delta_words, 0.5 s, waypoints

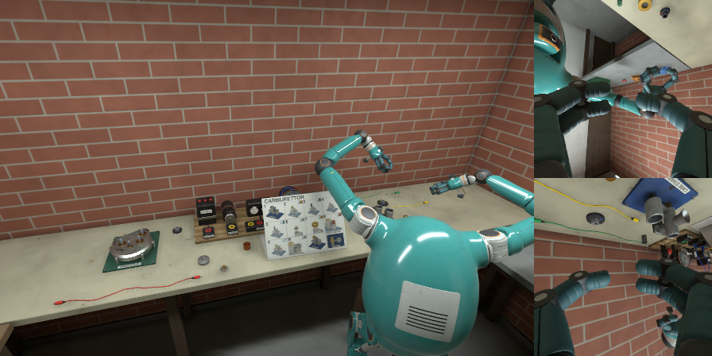R 897 730 1289, -64 59 50, -64 -5 -76, 26, tips 0 -22 129, 12 21 130, -12 21 130. L 659 618 1298, 65 61 -45, 59 -3 81, 26, tips 0 22 129, 12 -21 131, -12 -21 130. Base. Camera 971, 0 46 89, 100 -1 0

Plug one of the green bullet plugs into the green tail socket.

R left 3 up 1 tipaway 0t500500500m500500500 L left 3 tipaway 0 open 1t500500500i500500499m500500500 B521478440
